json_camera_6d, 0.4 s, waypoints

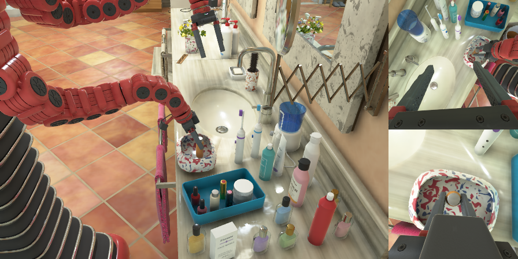R 21 52 1186, 40 69 60, 23 56 -80, 29. L 67 -283 1125, 28 93 24, -79 37 -50, 80. Camera 787, 0 -82 -57
{"right": {"position": [0.021, 0.052, 1.186], "rotation": [0.886, -0.459, -0.065, 0.229, 0.556, -0.799], "gripper": 0.029}, "left": {"position": [0.067, -0.283, 1.125], "rotation": [0.548, 0.048, -0.835, -0.787, 0.367, -0.496], "gripper": 0.080}}

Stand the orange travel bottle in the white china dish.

{"right": {"position": [0.022, 0.053, 1.187], "rotation": [0.887, -0.458, -0.065, 0.229, 0.557, -0.799], "gripper": 0.045}, "left": {"position": [0.067, -0.283, 1.125], "rotation": [0.548, 0.048, -0.835, -0.787, 0.368, -0.495], "gripper": 0.080}}
